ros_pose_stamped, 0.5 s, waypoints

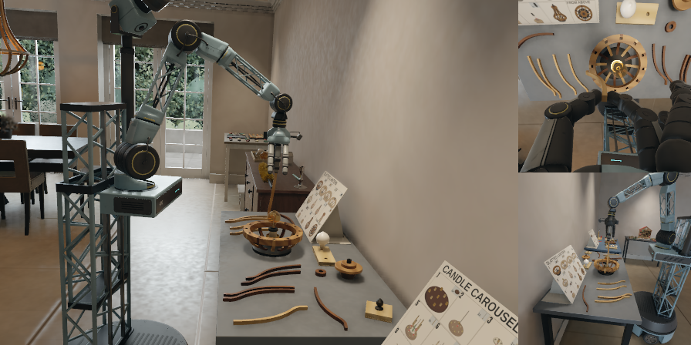R 580 264 354, -1 0 -100, 10 -100 0, 6, tips 0 -16 176, 30 113 166, 0 13 178, -30 113 166. Base. Camera 655 -1475 674, -8 98 -20, 99 10 5
pose: {position: {x: 0.5798, y: 0.2636, z: 0.3538}, orientation: {x: -0.999, y: -0.048, z: 0.003, w: 0.000}}
gripper: {position: 0.0058}
thumb: {thumb_x: 0.0000, thumb_y: -0.0160, thumb_z: 0.1761}
index: {index_x: 0.0303, index_y: 0.1129, index_z: 0.1660}
middle: {middle_x: 0.0000, middle_y: 0.0132, middle_z: 0.1780}
ring: {ring_x: -0.0303, ring_y: 0.1132, ring_z: 0.1664}
base: {forward: 0.0000, left: 0.0000, turn_left: 0.000}

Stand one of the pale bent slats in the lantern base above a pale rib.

pose: {position: {x: 0.5801, y: 0.2609, z: 0.3497}, orientation: {x: -0.999, y: -0.048, z: 0.001, w: 0.003}}
gripper: {position: 0.0000}
thumb: {thumb_x: 0.0000, thumb_y: -0.0144, thumb_z: 0.1752}
index: {index_x: 0.0303, index_y: 0.1130, index_z: 0.1659}
middle: {middle_x: 0.0000, middle_y: 0.0096, middle_z: 0.1766}
ring: {ring_x: -0.0303, ring_y: 0.1131, ring_z: 0.1664}
